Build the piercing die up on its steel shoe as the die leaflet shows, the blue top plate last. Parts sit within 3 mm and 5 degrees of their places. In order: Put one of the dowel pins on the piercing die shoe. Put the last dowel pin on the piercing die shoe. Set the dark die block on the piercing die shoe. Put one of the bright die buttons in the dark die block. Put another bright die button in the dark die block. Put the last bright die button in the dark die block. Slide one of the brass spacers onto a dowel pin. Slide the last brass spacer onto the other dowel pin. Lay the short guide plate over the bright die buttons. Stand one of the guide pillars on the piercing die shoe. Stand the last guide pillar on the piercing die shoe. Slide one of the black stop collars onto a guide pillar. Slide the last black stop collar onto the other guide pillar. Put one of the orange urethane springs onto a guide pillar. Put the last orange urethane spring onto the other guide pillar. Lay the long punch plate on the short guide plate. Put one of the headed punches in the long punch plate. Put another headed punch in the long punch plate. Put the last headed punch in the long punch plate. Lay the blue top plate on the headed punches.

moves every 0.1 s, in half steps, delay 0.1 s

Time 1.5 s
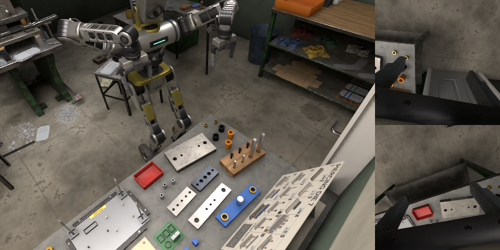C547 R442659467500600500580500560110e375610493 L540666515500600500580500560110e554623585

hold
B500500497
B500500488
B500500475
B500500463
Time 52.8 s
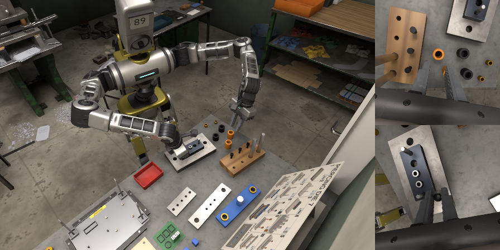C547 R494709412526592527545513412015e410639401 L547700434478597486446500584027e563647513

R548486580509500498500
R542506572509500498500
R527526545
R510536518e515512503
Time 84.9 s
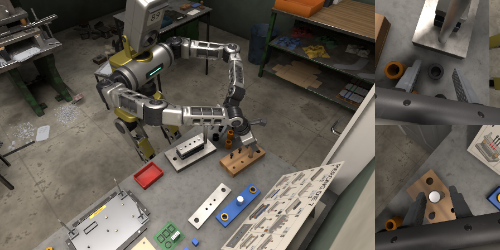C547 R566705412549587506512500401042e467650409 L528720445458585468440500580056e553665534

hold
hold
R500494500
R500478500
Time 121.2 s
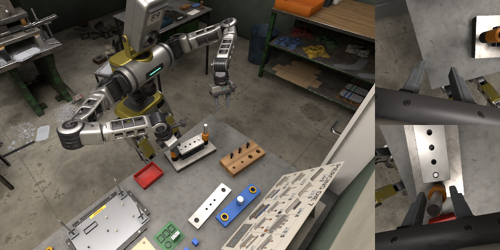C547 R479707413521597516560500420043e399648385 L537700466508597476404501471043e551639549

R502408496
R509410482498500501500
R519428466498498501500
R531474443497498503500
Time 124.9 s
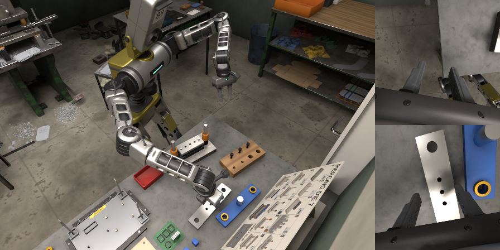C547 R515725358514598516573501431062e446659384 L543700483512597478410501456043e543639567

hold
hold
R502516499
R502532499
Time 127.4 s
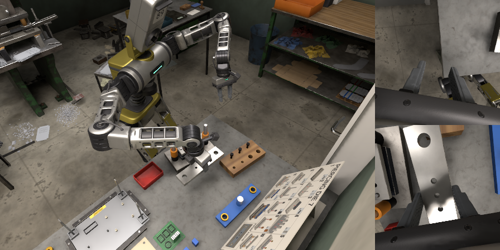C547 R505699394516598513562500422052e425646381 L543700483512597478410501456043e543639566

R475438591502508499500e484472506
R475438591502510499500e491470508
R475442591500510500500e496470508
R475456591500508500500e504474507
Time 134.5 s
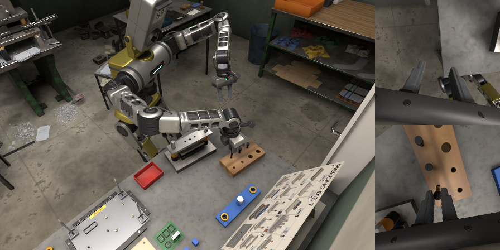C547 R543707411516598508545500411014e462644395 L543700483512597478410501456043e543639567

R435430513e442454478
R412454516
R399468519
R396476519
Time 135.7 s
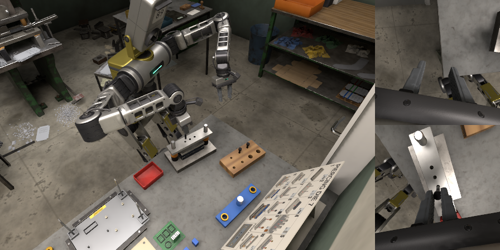C547 R492690420516598508545500411014e419639383 L543700483512597478410500456043e543639567

hold
R500500500
R500502500
R500506500
R500510500499500498500
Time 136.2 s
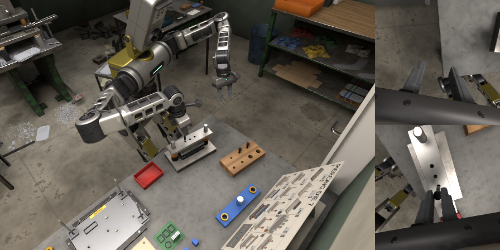C547 R492691420516598508545500411014e419639383 L543700483512597478410501456043e543639566

R500512500
R500510500499500498500
R500508500
R500508500
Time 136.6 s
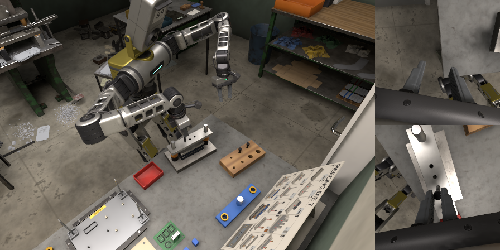C547 R492693420517598507545498411014e419640382 L543700483512597478410501456043e543639566

hold
hold
hold
R500514500
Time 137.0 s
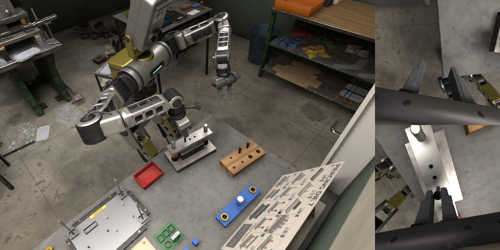C547 R492694420517598507545498411014e419640382 L543700483512597478410501456043e543639566

R500528500
R500536500
R498534501
R498524501
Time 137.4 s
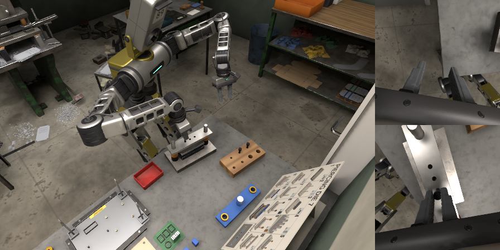C547 R492700420517598507545498411014e419643382 L543700483512597478410501456043e543639566

R500514500
hold
R500502500
hold
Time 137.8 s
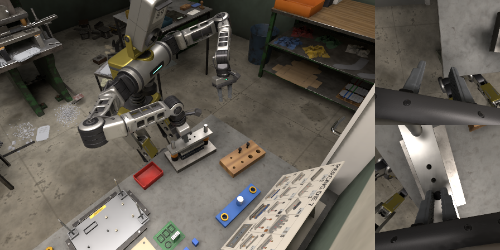C547 R492703420517598507545498411014e420644382 L543700483512597478410501456043e543639566

hold
R500504500
R500508500
R500508500
R500508500500500500512
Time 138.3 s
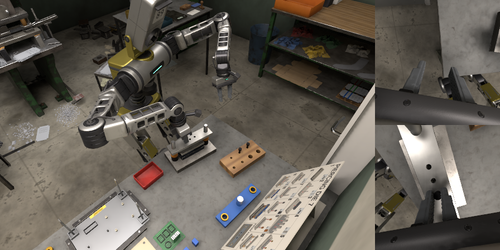C547 R492704420517598507545498411014e420644381 L543700483512597478410501456043e543639567

hold
hold
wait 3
R500496500
R510480499e507484505
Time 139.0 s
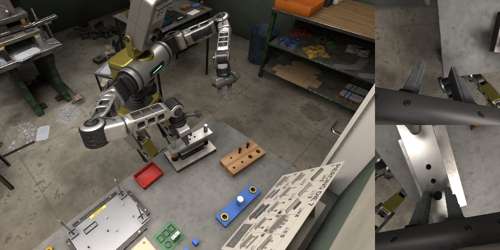C547 R492705420517598507545498411026e420644381 L543700483512597478410501456043e543639566

R526464499500502500513
R561472498500506500500
R593492496501508502500
R608506496501508502500
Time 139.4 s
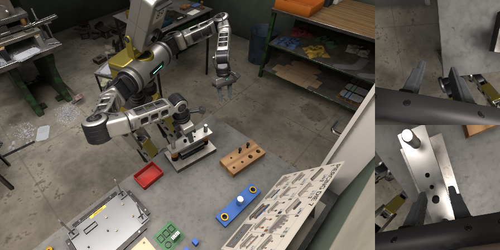C547 R501699420517598506542499409039e431639384 L543700483512597478410501456043e543639567

R611510496500508500500
R610510497500508500500e595496533
R608510496500508500500e593498540
R610510494499510498500
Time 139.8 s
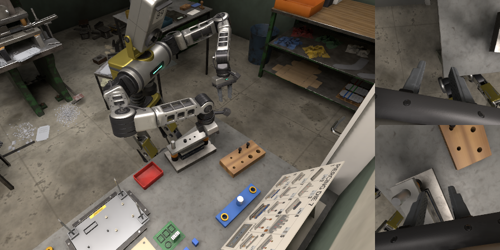C547 R525701419516599506537500407039e452639391 L543700483512597478410501456043e543639566

R610512494499510498500
R603526495500508500500
R590542495502506499500
R557550497500504497500
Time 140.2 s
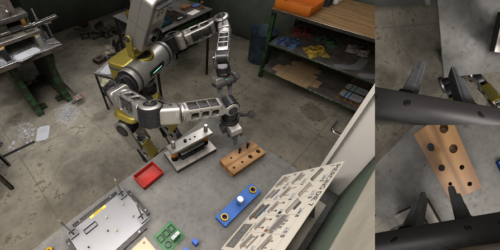C547 R548706418515599506531501405039e471645402 L543700483512597478410501456043e543639566

R526550497
R509532498
hold
hold
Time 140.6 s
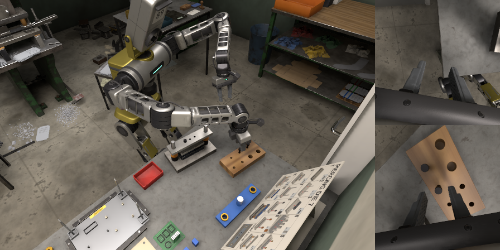C547 R553714418516599505530500404039e474649404 L543700483512597478410501456043e543639566

hold
hold
hold
R502516499
R503530497
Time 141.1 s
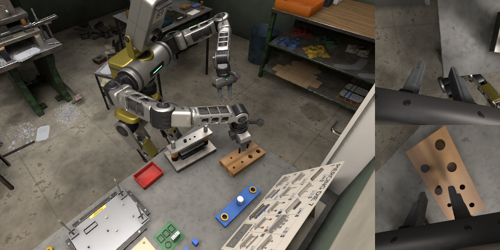C547 R553714418517598505530500404039e474650404 L543700483512597478410501456043e543639566

R502528499
R500516500
R500508500
hold
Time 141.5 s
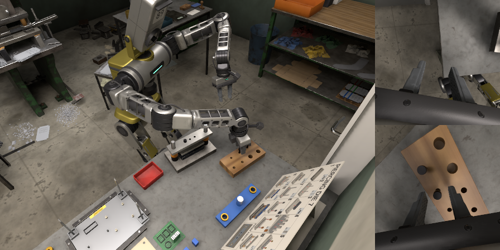C547 R554719418517598505530500404039e474652404 L543700483512597478410501456043e543639567

hold
R500500500500502500468
hold
hold
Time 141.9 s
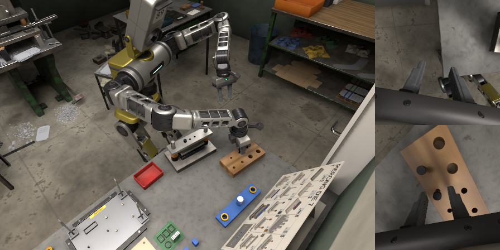C547 R554719418517598505529500404013e474652404 L543700483512597478410501456043e543639567

hold
R500496500
R500482500
R500468500
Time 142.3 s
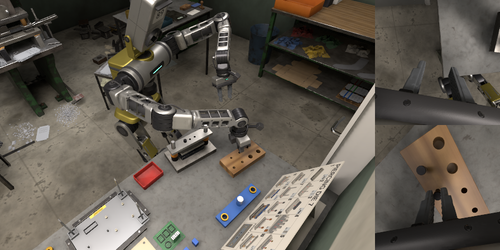C547 R554719418516599505529500404013e474651404 L543700483512597478410501456043e543639567

R500456500
R497448500
R488430502500498500500
R474420503
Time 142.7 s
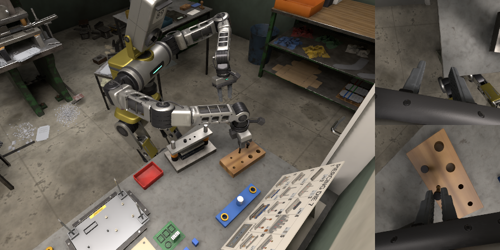C547 R553708418517598505529500404014e473646404 L543700483512597478410501456043e543639567

R450428505500496500500e455450475
R425446507498492501500
R408464509500492503500
R402478511501492502500
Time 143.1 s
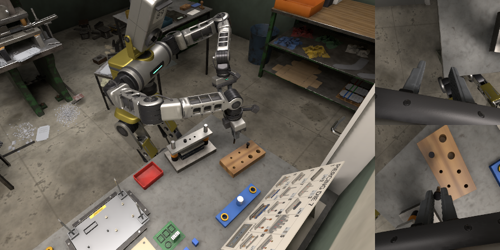C547 R541694419517598505533499406014e460636396 L543700483512597478410500456043e543639567

R401482512501490502500
R400482511501490502500
R401482509501492502500
R401482509501492502500e420494476
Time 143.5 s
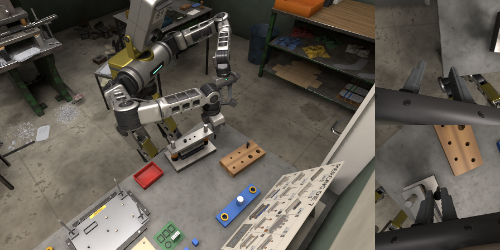C547 R519690421516598506539499408014e442635388 L543700483512597478410500456043e543639567

R402484511501492502500
R408488512501492502500
R438508507500494503500
R471528503500496503500
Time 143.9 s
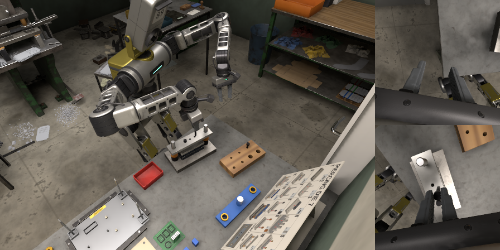C547 R499687424516598508544500410014e427636384 L543700483512597478410501456043e543639567

R490524501
R497508500
hold
hold
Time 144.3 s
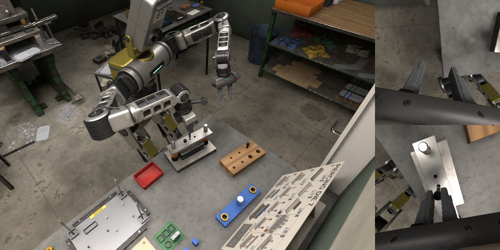C547 R497690424515599508545500411014e426637384 L543700483512597478410501456043e543639567

R501506502
R501512502
R500514500500500497500
R500510500
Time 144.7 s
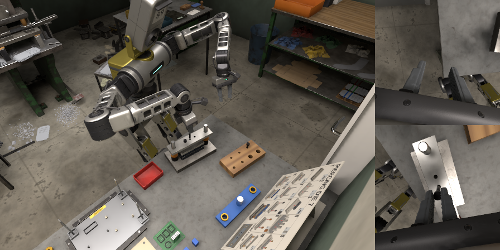C547 R497692424515599508545500411014e426638383 L543700483512597478410501456043e543639566

R500508500500500500500
R500508500
hold
R500502500
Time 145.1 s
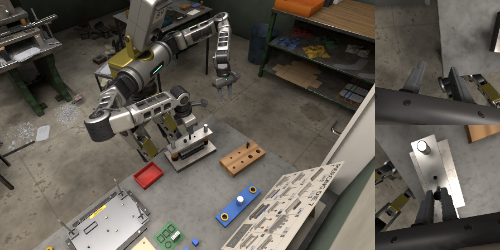C547 R497694424516598508545500411014e426639383 L543700483512597478410501456043e543639566

hold
hold
R500514500
R500528500
R500536500
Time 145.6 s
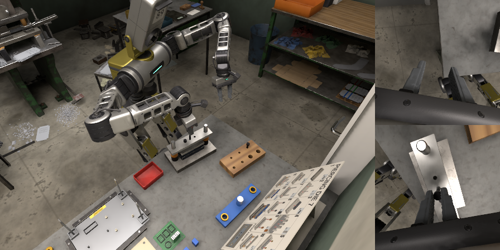C547 R497696424516598508545500411014e427640383 L543700483512597478410501456043e543639566

R500534500
R500524500
R500514500e500498500
R500506500
